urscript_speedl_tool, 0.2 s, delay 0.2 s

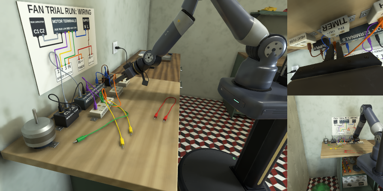R -115 317 804, -75 61 24, -31 0 -95, 10. Base. Camera 388, 3 44 90, 100 -6 0

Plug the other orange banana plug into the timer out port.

speedl(in_tool([0.017, -0.001, 0.018, 0.00, 0.00, 0.00]), a=5)
rq_move(243)
set_base([0.000, 0.000, 0.00])
